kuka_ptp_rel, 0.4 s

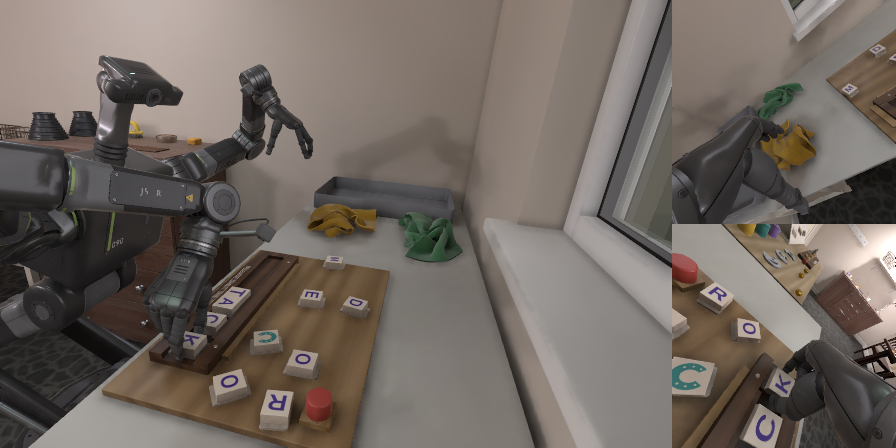R joints 150 41 -128 115 100 -105 148, 467 -287 37, -5 1 -100, 1 -100 -1, 19, tips 16 23 124, 15 68 126, 7 45 63, -10 43 56, -22 42 51. L joints 140 69 -66 114 96 -108 46, 427 317 242, 0 0 -100, -100 0 0, 96, tips 15 12 123, 21 -106 124, 4 -106 125, -13 -107 122, -28 -104 102. Torso joints 99. Base. Camera 757 -692 412, -16 93 -34, 98 19 6

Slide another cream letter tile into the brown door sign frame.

R: PTP_REL {A1 -1.29, A2 -4.98, A3 1.50, A4 -1.18, A5 3.17, A6 1.28, A7 2.96}
R: GRIP(4.0)
R: SET_thumb({thumb_x -0.8, thumb_y 0.9, thumb_z 0.0})
R: SET_index({index_x -0.2, index_y -1.0, index_z -0.9})
L: PTP_REL {A1 -0.34, A2 0.15, A3 -0.17, A4 0.20, A5 -0.13, A6 0.30, A7 0.01}
SET_torso({t1 1.4})
